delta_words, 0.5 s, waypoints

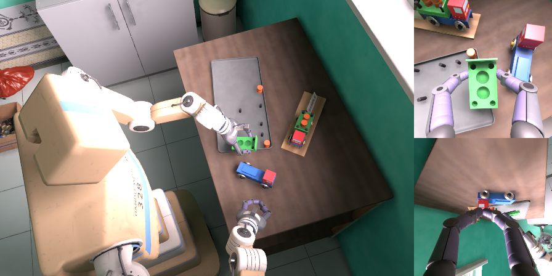R 95 1144 307, 29 71 64, -91 0 42, 0, tips 0 -8 145, 0 6 146. L 77 1183 541, 59 81 -7, -16 3 -99, 45, tips 0 30 145, 0 -31 146. Base. Camera 1257, -6 90 43, 100 6 0

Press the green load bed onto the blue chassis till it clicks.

R right 0t500503499i500496499 L right 23 up 1 near 57 tipaway 1 cw 15 tipleft 9 close 15t500467486i500546478 B500500500
